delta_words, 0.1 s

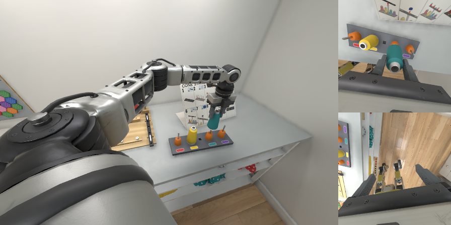R 352 160 16, 0 100 0, 65 0 -76, 110. L 234 361 437, 1 100 0, 98 -1 21, 43. Base. Head 49 38. Camera 552, 0 62 79, 100 0 0

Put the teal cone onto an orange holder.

R right 0 L down 38 close 6
